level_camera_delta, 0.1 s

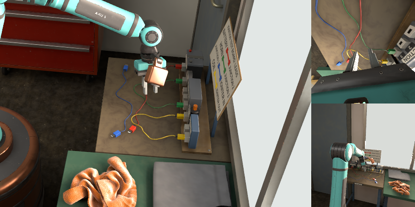R 100 1223 1532, 10 96 -26, 94 0 34, 30. Camera 1312, 6 64 76, 100 -10 0

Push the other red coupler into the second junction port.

R476501442500531500500
